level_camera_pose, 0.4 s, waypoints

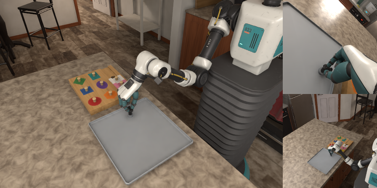R -59 611 634, -1 100 0, -83 -1 -56, 1, tips 15 34 124, 16 56 125, 7 43 73, -10 40 64, -21 39 58. Base. Camera 662, -1 64 77, 100 1 0
R485653409499600500417499444001t500500500i500500500m500500500r500500500l500500500 B500500500

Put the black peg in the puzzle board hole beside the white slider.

R485646409499600500417500444000t501510497i502492497m500500496r500500496l500500497
